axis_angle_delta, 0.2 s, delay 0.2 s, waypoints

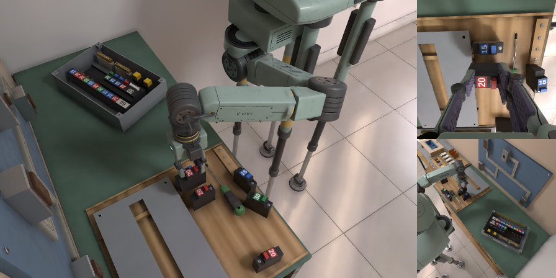R 579 241 152, 0 0 -100, -100 7 0, 39. Base. Camera 792 680 923, -32 -51 -80, -84 54 -1

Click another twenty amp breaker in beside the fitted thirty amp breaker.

position: 1.0 -7.8 4.0; rotation: 0.15 0.31 0.94 0.4; gripper: 3.0
base: 0.0 -0.1 0.0
